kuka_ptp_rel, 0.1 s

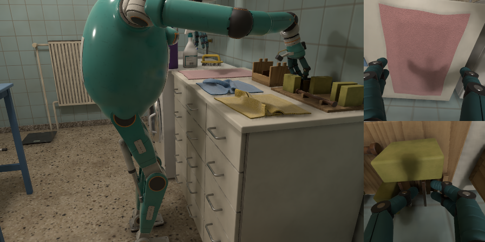R joints 73 49 -56 68 65 -72 -55, 660 -279 929, 40 -2 -92, 4 100 0, 22, tips 0 -20 145, 12 19 147, -12 19 147. L joints 72 80 -49 122 92 -93 -31, 400 272 1030, 14 0 -99, 0 100 0, 126, tips 0 75 145, 12 -74 147, -12 -74 147. Torso joints 487. Base. Camera -105 -1234 1133, 23 91 -34, 97 -25 -1

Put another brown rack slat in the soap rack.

R: PTP_REL {A1 -0.23, A2 -0.04, A3 -0.05, A4 -0.02, A5 -0.11, A6 0.24, A7 0.02}
R: GRIP(22.1)
